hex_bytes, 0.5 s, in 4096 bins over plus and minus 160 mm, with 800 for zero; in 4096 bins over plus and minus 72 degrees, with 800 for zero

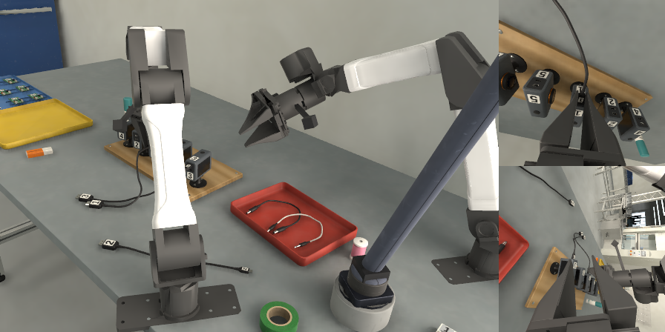R 22 388 830, -86 43 -28, -41 -90 -13, 30. L -210 476 946, 10 97 21, -89 0 45, 12. Camera 563, 3 48 88, 100 -7 0

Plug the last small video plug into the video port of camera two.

7FF7FF7FE8008008009858617B173E80B7F783BAE0
